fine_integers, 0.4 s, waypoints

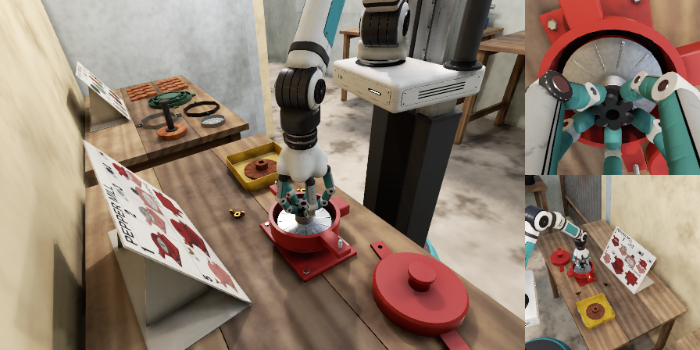R 479 352 109, 0 0 -100, -50 86 0, 33, tips 0 -22 144, 24 -8 145, 15 21 145, -15 21 145, -22 -8 145. Camera 675 816 517, -20 -82 -54, -95 30 -10
47885,35189,10860,8164,-30305,-34,3322,0,-2247,14431,2383,-776,14511,1513,2093,14545,-1468,2090,14527,-2250,-788,14502

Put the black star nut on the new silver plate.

47863,35126,10836,-5080,-31038,26,1871,0,-212,13178,-1019,609,12008,-669,-914,12041,656,-891,12026,737,810,12306
